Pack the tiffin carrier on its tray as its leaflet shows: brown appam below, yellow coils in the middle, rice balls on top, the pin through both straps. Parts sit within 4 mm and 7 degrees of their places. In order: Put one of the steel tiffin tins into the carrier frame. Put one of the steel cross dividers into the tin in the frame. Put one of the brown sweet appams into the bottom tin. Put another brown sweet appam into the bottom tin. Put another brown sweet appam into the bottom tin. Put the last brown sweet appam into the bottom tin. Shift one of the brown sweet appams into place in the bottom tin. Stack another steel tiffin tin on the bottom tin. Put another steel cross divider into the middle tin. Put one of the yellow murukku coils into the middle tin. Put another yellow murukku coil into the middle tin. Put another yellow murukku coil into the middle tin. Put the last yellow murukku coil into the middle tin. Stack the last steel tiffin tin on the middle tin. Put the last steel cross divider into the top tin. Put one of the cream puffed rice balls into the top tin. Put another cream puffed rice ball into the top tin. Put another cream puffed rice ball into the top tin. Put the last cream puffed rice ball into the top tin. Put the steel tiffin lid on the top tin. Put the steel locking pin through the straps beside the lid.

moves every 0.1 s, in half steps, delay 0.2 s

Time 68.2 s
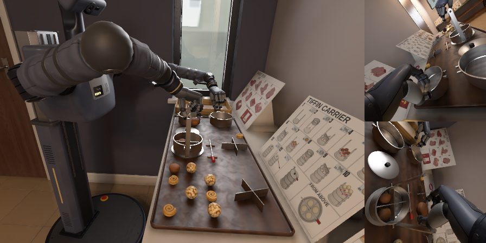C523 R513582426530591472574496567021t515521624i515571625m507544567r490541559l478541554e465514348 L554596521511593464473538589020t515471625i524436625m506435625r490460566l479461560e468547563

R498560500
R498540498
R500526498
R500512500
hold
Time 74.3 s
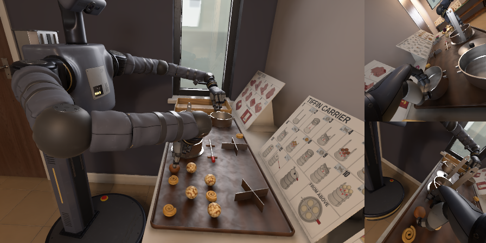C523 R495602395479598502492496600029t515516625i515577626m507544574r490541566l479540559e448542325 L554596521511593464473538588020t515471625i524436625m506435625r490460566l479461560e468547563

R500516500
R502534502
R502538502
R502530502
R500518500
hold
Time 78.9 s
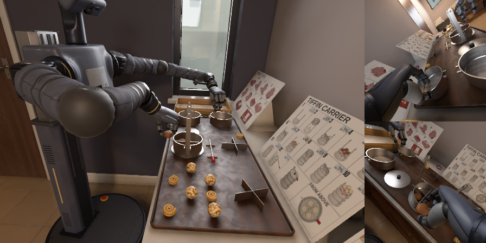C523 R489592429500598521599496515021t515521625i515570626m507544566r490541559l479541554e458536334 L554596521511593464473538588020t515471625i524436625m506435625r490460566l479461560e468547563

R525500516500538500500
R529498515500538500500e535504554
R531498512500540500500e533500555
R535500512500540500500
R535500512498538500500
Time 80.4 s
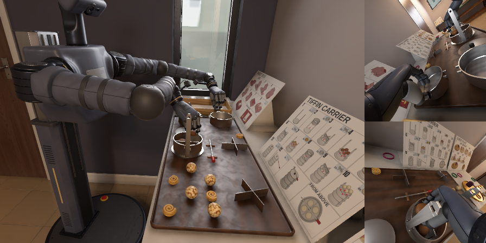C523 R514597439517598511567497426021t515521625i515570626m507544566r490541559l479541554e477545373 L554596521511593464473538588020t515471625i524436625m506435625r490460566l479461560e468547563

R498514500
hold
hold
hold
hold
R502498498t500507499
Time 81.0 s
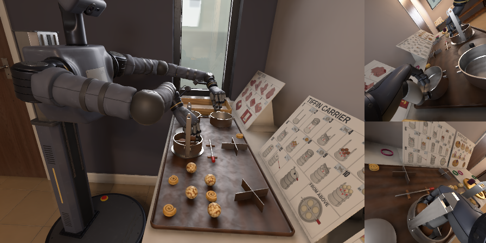C523 R514600439518598512567497426021t515521625i515570626m507544566r490541559l479541554e476547373 L554596521511593464473538588020t515471625i524436625m506435625r490460566l479461560e468547563

R501498496t500506499i500493499m500500501r500500501l500500501
Rt500505499i500494499m500500502
Rt500504499i500496499
Rt500502500i501498500m500500499
Rt500499500i501501500r500500499l500500499
Rt500498500i500502500
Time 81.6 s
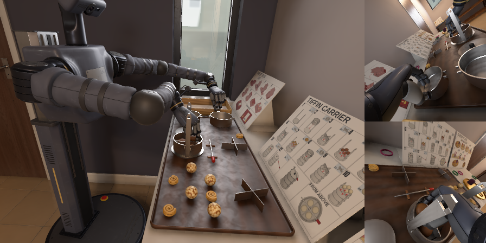C523 R514600438518598512567497426022t515520625i514570626m507544567r490541560l478541555e476547373 L554596521511593464473538588020t515471625i524436625m506435625r490460566l479461560e468547563

Rt500497500i500503500
Rt500495500i500507500m500500501r500500501l500500501
Rt500497500m500500504r500500502l501499503
Ri500503499m500500506l501499504
Rt500501499m499500505r500500502l501499503
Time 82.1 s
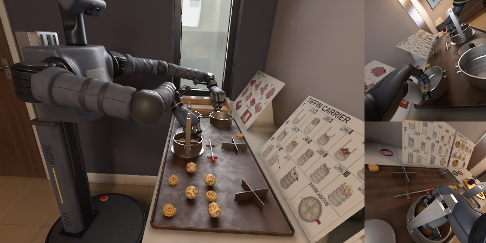C523 R514600438518598512567497426030t515515625i515577626m507544568r490541560l478540555e476547373 L554596521511593464473538588020t515471625i524436625m506435625r490460566l479461560e468547563

Rt500501500m499500504r500500502l500499502
Rl500500502
Rr500500502
Rl500500501
Rr499500502
hold
Rr500499501
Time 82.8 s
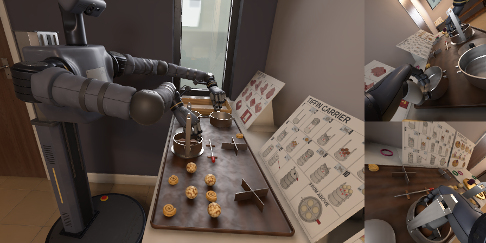C523 R514600438518598512567497426029t515516625i515578625m506544574r490541565l478539559e476547373 L554596521511593464473538588020t515471625i524436625m506435625r490460566l479461560e468547563

hold
R500494500
R498468498e502476500
R495438495498500500500t500505499i500496500e504446499
R485418485495500505500i500490500e503406493 Le502492500
R475412474490500510500t500505500i500495500e498384490
R465414466486500513500t500503500i500495500e488376488
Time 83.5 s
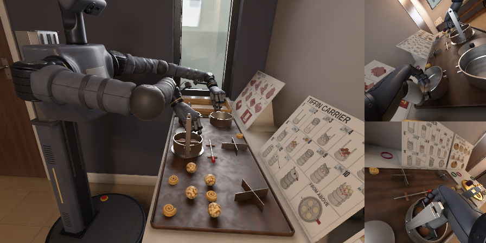C523 R513591437517598511567496426025t515519624i515576625m506544574r490540566l478539559e477535372 L554596521511593464473538588020t515471625i524436625m506435625r490460566l479461560e469546562

R458422461486502513500t500503500i500497500e478376492
R456450460487502515500t500504500e476404490
R461484465487500515500t500502500i500497500e481440496
R477536478490500510500t500502500i500499500e498492502
R492578491t500502500i500497500e512532510
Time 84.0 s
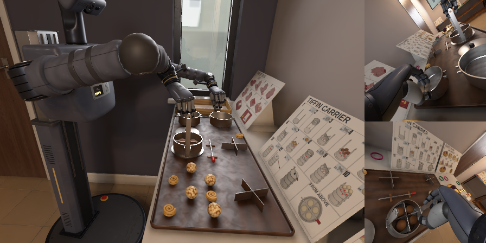C523 R503573428506600499567495426016t515525624i515569625m506543574r490540566l478539559e472509369 L553596521511593464473538588020t515471625i524436625m506435625r490460566l479461560e469546563

R500600498m500500498r500501498l501500498e518554511
R500598500t500501500i499500500m500500501r500500501l501500500e517556513
R500580500t500499500m500500501r500500501e512546512
R498558500t500499500i500501500l500500501e508534509
R500538500e505524503
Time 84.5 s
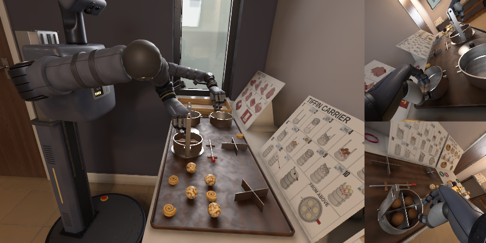C523 R501594426503600496567495426014t515526624i515567626m506543574r490540565l479539559e476520372 L554596521511593464473538588020t515471625i524436625m506435625r490460566l479461560e469546563

R500524500e503514504
R500518500e502516500
R500514500e502522498
R500508498e501518494
Re500504498
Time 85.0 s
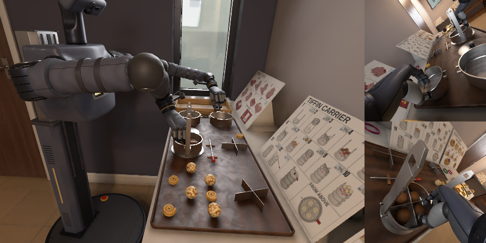C523 R501603426503600496567495426015t515526624i515568626m506543574r490540566l479539560e477526373 L554596521511593464473538588020t515471625i524436625m506435625r490460566l479461560e469546563

hold
Rt500504500i500495500
Rt500505500
Rt500501500i500498500
Rt500502500i500497499m500500499r500500499l500500499
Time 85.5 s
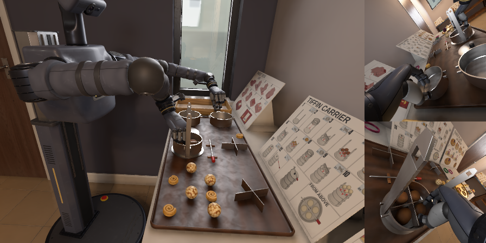C523 R501604425503600496567495426012t515528624i515565626m506543574r490540566l479539560e477526373 L554596521511593464473538588020t515471625i524436625m506435625r490460566l479461560e468546563

Rt500503499i500496499m500500498r500500498l500500498
R500502502m500500497r500500497
R501500506l500501498
R501500506
R501502506m500500499r500501499
hold
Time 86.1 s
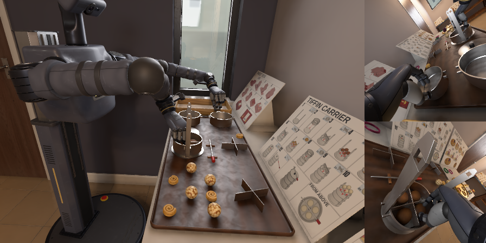C523 R501603426503600496567495426007t515531624i515562625m506543571r490540563l478540557e477526373 L554596521511593464473538588020t515471625i524436625m506435625r490460566l479461560e468546563

Rt500501500
Ri500499500
Rt500499500i500501500r500499501
Rt500498500i500502500
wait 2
R502498500
R502492500
R500484498m500500501
R498482498i499502500m500500502r500500501l500500501
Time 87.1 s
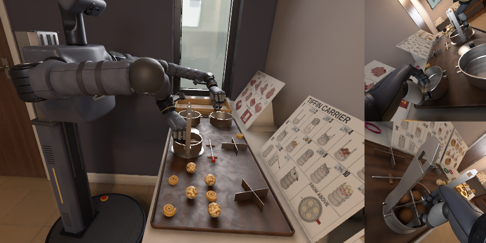C523 R502603427503600496567495426010t515529624i516564625m506543570r490540563l478540557e477526374 L554596521511593464473538588020t515471625i524436625m506435625r490460566l479461560e468546563

R500482500m500500502r500500502
R500488500t500499501i500502500m500500502l500500502
Ri500501500m500500502r500500502
hold
Rt500499500l501499501
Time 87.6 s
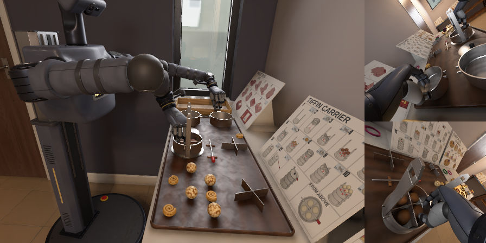C523 R501600427503600496567495426012t515527625i515566625m506543574r490540566l479539559e476524373 L554596521511593464473538588020t515471625i524436625m506435625r490460566l479461560e468546563

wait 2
R500466500t500504499i500498499 L500522500
R500430500t501508498i501493498m500500498r500501498l500500499 L500542500e502530489
R500406500t500503500i500498500m500501500r499500500l499500500 L500548500e504538487
R500396500t501506499i501495499m500500499r500500499l500500499e482428489 L500542500t500494500i500504500m500504500e504532487
R500390498t501511497i501490497m500500497r500500497l501500497e472410493 L500524498t500493500i500505500m500505500
R502386498t500496501i499503501m500500501r500500501l501500501e465404497 Lt500493500i500505500m500505500
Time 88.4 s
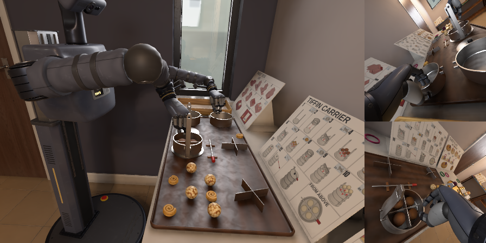C523 R501585427504600496567495426006t515532624i516563625m506544573r490540565l478539559e474513371 L554605521511593464472538588020t515471625i524436625m506436625r490460566l479461560e469553560

R506392491500492500500e462424485 Lt500494500i500506500m500505500
R515402481498484500500r500500502l500500502e465446468 Lt500494500i500506500m500505500
R527432468498474500500 Lt500494500i500506500m500505500
R535464459496466501500 Lt500498499i499501499m500503500
R538488452494462501500 Lt500490497i498505498m500502499l500500499
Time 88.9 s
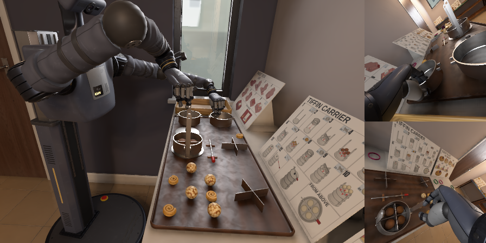C523 R504556424504600495573494432010t515529624i515564625m506544574r490540566l479539560e465495364 L554606521511593464473538588003t515462625i525444626m506443626r490460566l479461560e469553560

R538498452496462501500 Lt501484494i498507497m500505497r500500497l501500497
R538504454496462501500 Lt502479492i498510496m499508495
R536508454496460501500 Lt502481492r500500497l501499497
R536508454496460501500 Lr500500497l501499497
R538508454496462501500
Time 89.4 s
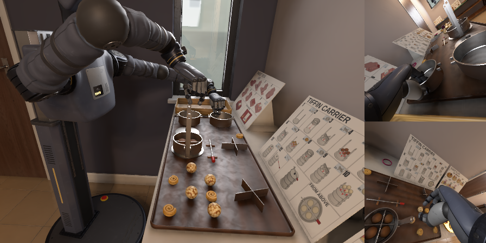C523 R514554412505600493592493461010t515529625i515565625m506544574r490540566l479539560e459500347 L554607521511593464473538589000t515459625i524445626m506444625r490460563l479461557e469553560

R538506454496462499500 Lt503482493r500500497l500500498
R536508454496462499500
R536508454496462501500 Lr500499497l500500498
R538506454496462501500
R538506454496462501500
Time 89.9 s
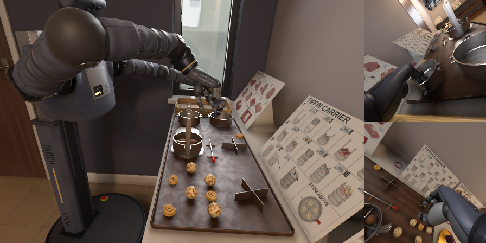C523 R524556399507599491600493496010t515529625i515565625m506544574r490540566l479539560e452507334 L554607521511593464473537589000t515460624i524445625m506444625r490460559l479460554e469553560

R536506454496462501500 Lr499499498l500499499
R536506454496460499500
R538506454496460499500
R538508452496462501500 Lr500498499l500499499
R538508452496462501500
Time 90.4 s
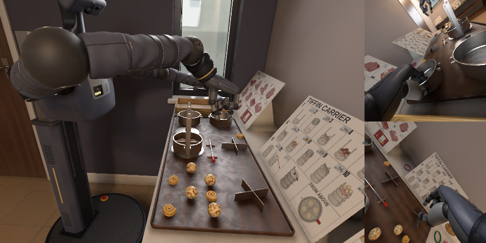C523 R535558387509599490595494532010t515529625i515565625m506544574r490540566l479539560e449515328 L554606521511593464473537589000t515460624i524445625m506444625r490458556l478459552e469553560

R536508454496460499500
R536508456496460499500
R536516454494462501500
R536530454494462501500
R536554456496462501500
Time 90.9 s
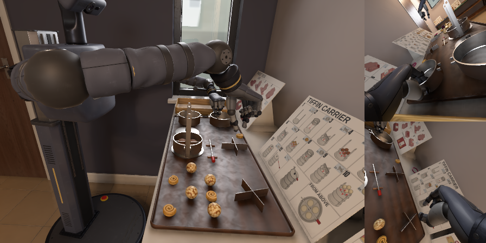C523 R545560375512599491578496563010t515529625i515565625m506544574r490540566l479539560e451522328 L554606521511593464473537589000t515460624i524445625m506444625r490457556l478458551e469553560

R533578459496466499500e529548523
R525598469496474499500e525546522
R516606479496480499500
R510608486498488498500
R507602493500494500500
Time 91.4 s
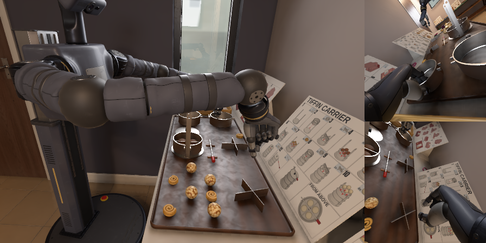C523 R553580365514599491556500583010t515529625i515565625m506544574r490540566l479539560e458535334 L554607521511593464473537589000t515460624i524445625m506444625r490457556l478458551e469553560

R503582495500496500500
R502558498
R500530498
hold
hold
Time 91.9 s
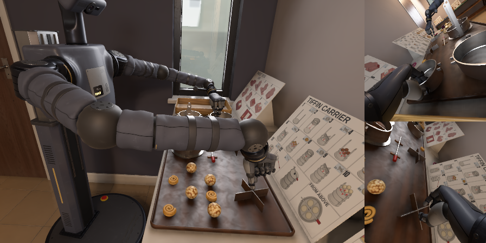C523 R555601363515599491552500586010t515529625i515565625m506544574r490540566l479539560e460546338 L554607521511593464473537589000t515460624i524445625m506444625r490457556l478458551e469553560

hold
hold
L500484500
L499466496
L498450480500494498500
R498500500 L496446458500486500500
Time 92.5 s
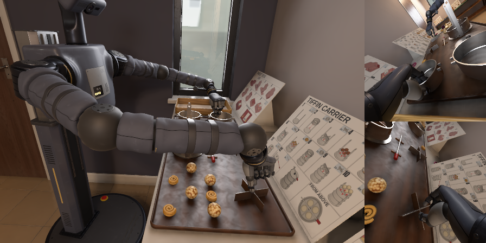C523 R555602363515599491552500586010t515529625i515565625m506544574r490540566l479539560e460546337 L554605521511593464473537589000t515460624i524445625m506444625r490457556l478458551e469552561

L496446434500476500500
L493448412500468500500
L489454400500464500500i498509497m500509495e479468520
L489456400498464498500e490464512
L487460413498468498500e503460504
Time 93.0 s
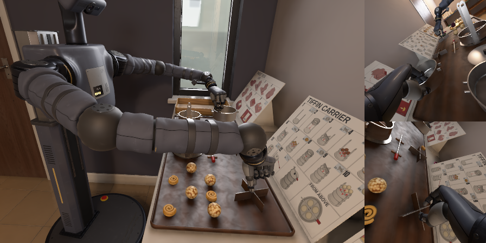C523 R555602363515599491552500586010t515529625i515565625m506544574r490540566l479539560e460546337 L553591505517593468456536582000t515460624i524445625m506444625r490457556l478458551e462545567

L487466429498474500500
L486470438498476500500
R500498500 L484472440498476500500
L481472441498478498500
Re500498500 L481474443498478498500e518510486
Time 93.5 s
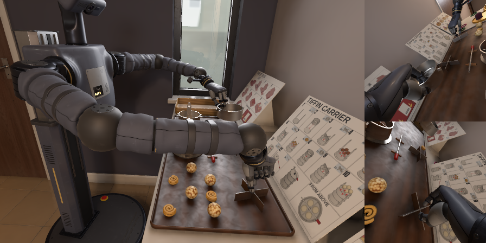C523 R555602363515599491552500586010t515529625i515565625m506544574r490540566l479539560e460546337 L550582485525593473436537567000t515460624i524445626m507444625r490457556l478458551e465536567

L476470437500474500500e525524479
L468462429500466500500e538522466
L460454420498462498500e552508453
L454454419498460498500
L449452422500460500500
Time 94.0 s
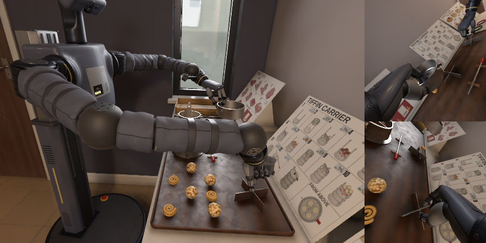C523 R555602363515599491552500586010t515529625i515565625m506544574r490540566l479539560e460545337 L543574467531593480421537549000t515460624i524445626m507444625r490457556l478458551e473539559

L441452428500460500500
L434456433500462500500t504482493
L428456434500462500500e567464381
L421458438500462500500e556444367
Re500494500 L415458441502462502500e543424362
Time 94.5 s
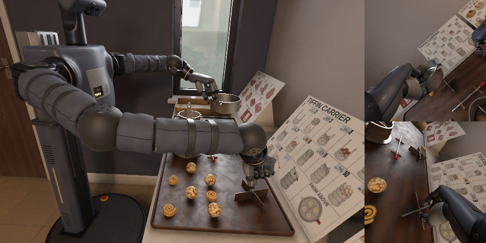C523 R555602363515599491552500586010t515529625i515565625m506544574r490540566l479539560e460545337 L528562448537592491409538518000t515460624i524445626m507444625r490457556l478458551e492535534

L414460445502464502500e520390362
L415460451502464502500e491346369
L417470459502466502500e460336377
L421478460500468502500e441360383
L432492466500472502500e442404401
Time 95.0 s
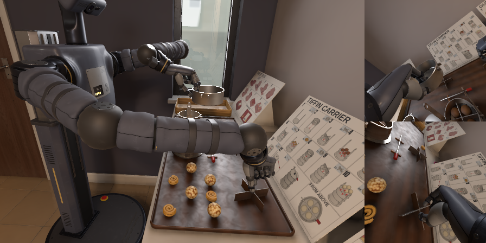C523 R555602363515599491552500586010t515529625i515565625m506544574r490540566l479539560e460544337 L506551434538593504408538488000t515460625i524445626m507444625r490457556l478458551e494504499

L455510478500480500500e458446429
L478520490500490500500e476474458
Le488490482
L498504500
hold
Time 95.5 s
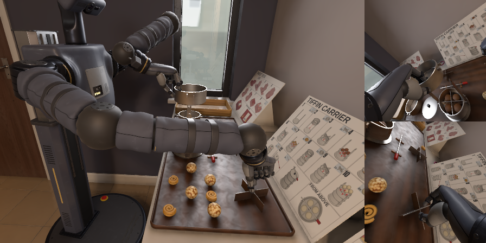C523 R555602363515599491552500586010t515529625i515565625m506544574r490540566l479539560e460545337 L493552428536592511412538472000t516460625i524445626m507444625r490457556l478458551e484489483

L500498500500500500500
L500498500
hold
hold
L502522500498500500500e497498494
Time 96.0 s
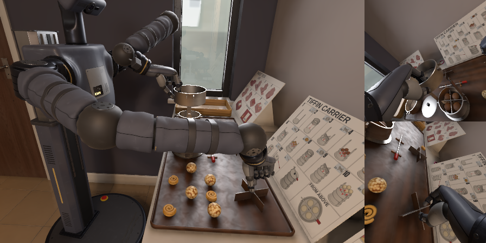C523 R555602363515599491552500586010t515529625i515565625m506544574r490540566l479539560e460545337 L493552428536593511412538471000t516460625i524445626m507444625r490457556l478458551e484489483

L504548499494500503500e493496487
L502564500e494500479
L500566500e512528475
L500556500e527552483
L500546500e533562490
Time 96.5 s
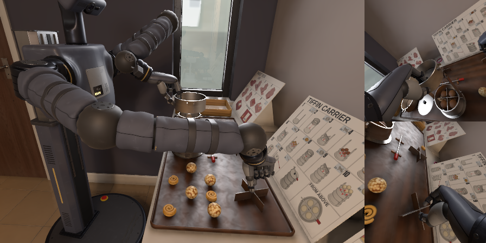C523 R555602363515599491552500586010t515529625i515565625m506544574r490540566l479539560e460545337 L494563427535593509411536471000t516460625i524445626m507444625r490457556l478458551e485491479

L498548502e533574492
L494560503e535588491
L496570503e529588490
L500574500e518578486
L500566500e510562486
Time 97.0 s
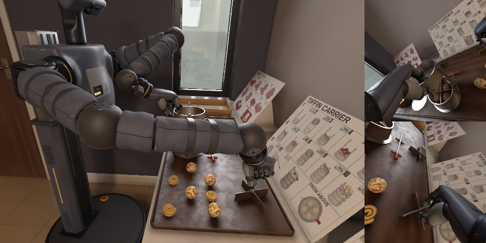C523 R555602363515599491552500586010t515529625i515565625m506544574r490540566l479539560e460544337 L493578428534594509411535471000t516460624i524445626m507444625r490457556l478458551e493512477

L498552500e506546489
L498528500
hold
hold
hold
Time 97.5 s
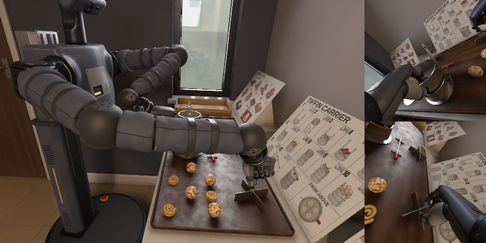C523 R555602363515599491552500586010t515529625i515565625m506544574r490540566l479539560e460544337 L493592428535593509411536471000t516460624i524445626m507444625r490457556l478458551e495522475

hold
L500504500504500501500
L500508500507500503500
L500508500
L500504500t502487495i499507497m499507497e502510502
L500502500500500500500t500495499i500502499m500502499
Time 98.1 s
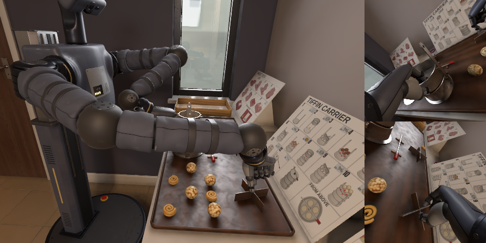C523 R555602363515599491552500586010t515529625i515565625m506544574r490540566l479539560e460544337 L493593428533594511411535472000t516460624i524445626m507444625r490457556l478458551e495522474

Lt500501500i500499500m500499500
Lt500502500i499498500m500498500
Lt500503500i500497500m500497500
Lt500504500i500496500m500496500
Lt500506500i500495500m500495500r500502504l500502504
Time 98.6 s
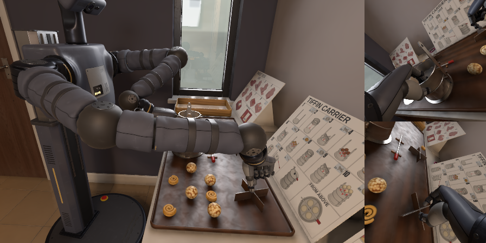C523 R555602363515599491552500586010t515529625i515565625m506544574r490540566l479539560e460544337 L493593428533594511411535472004t516462625i524443626m507442625r490457556l478458551e495524474

Li500497500m499498500l500501503
Lr500502507l501502506
Lr500501504l501501504
Lr500500504l500500503
Lr500500502l500500502
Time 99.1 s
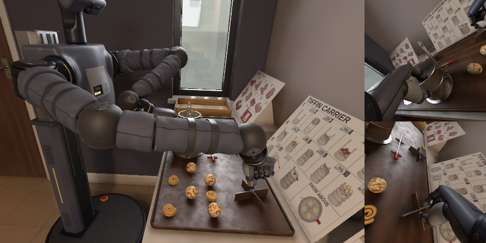C523 R555602363515599491552500586010t515529625i515565625m506544574r490540566l479539560e460544337 L493593428533594511411535472015t515468625i524438626m506438625r490459562l478461556e495523474

Lr500500502
Lr500500502
Ll501500501
Lr500501501
hold
R500502500 L498494500
R500514500 L498470500e500474508
R500528502 L502442502500502500500e494448513
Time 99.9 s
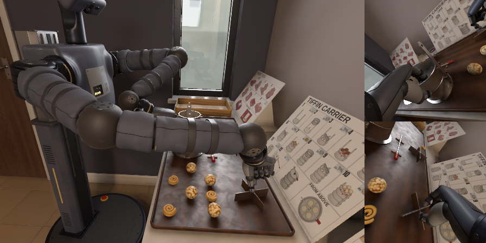C523 R555602363515599491552500586010t515529625i515565625m506544574r490540566l479539560e460544337 L493593428533594511411535472015t515468625i524438626m506438625r490460566l479461560e495523474

R500532502 L518422507500506502500e490416532
R500526502t500505500i501496500 L536418516501510506500e484394556
R500514502t500506500i501495500 L560438527502518510500e488414588
Rt500506500 L582464535500526512500e498452616
Rt500505500i500495500 L594484543500532512500e500484630
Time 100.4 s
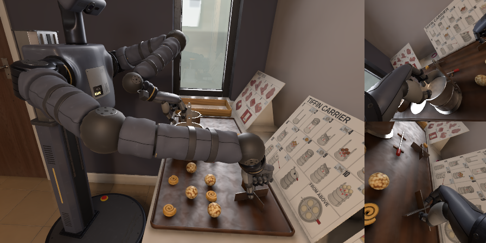C523 R555608363515599492552500586005t515533625i516562625m506544574r490540566l479539560e461548339 L500575430530595509407532479015t515468625i524438626m506438625r490460566l479461560e492503486

Rt500505500i500495500 L597494549500532512500e496498631
R500500500i500495500 L590498556500532512500
Rt500504498i501496498 L585496561500534512500
Rt501510496i502490496m500500498r500501498l500500498 L576496569503534514500
Rt502517493i503484493m500500497r500500497 L571498576503534514500e464518611
